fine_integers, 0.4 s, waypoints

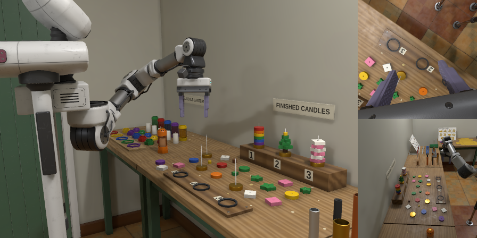R 583 -76 309, -7 -10 -99, -82 58 0, 72. Base. Camera 161 -1128 483, 32 93 -17, 94 -33 -3
58307,-7557,30941,13956,-26929,803,7200,0,0,0

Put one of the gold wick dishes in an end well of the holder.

62469,851,27238,22103,-20237,2191,7200,3,3,1
